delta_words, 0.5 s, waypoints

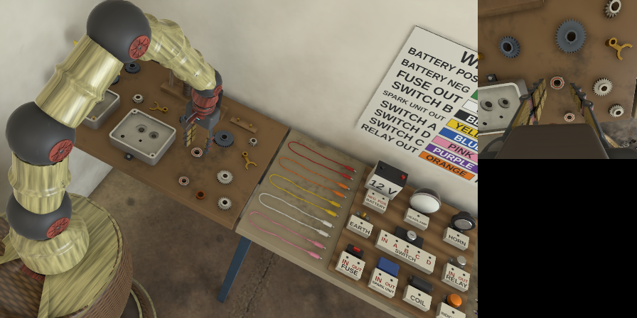R 49 1108 829, 0 100 0, 84 0 -54, 53. Base. Camera 1169, 13 81 57, 99 -16 0

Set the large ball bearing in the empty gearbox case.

R down 34 B500500500
